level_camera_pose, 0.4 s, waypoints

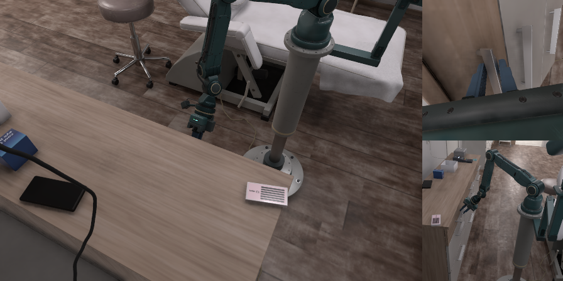R -63 801 601, -30 74 -60, 33 67 67, 23. Camera 851, 0 78 62, 100 0 0
R484700400470574440533567567023

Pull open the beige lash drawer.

R487700406472577443534563570018
